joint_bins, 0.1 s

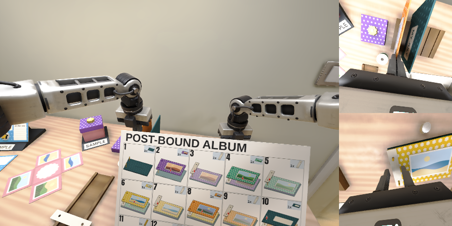R joints 98 39 -121 68 -74 69 31, 547 -301 846, 0 0 -100, -10 -99 0, 32. L joints 98 15 -102 67 -86 77 34, 574 69 935, 17 -2 -98, -30 -95 -3, 1. Torso joints 376. Base. Camera 131 -9 1274, 86 -8 -50, -9 -100 0

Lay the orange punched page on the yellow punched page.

139 134 128 149 121 127 136 74 134 128 133 125 134 136 128 0 128 128 128 128
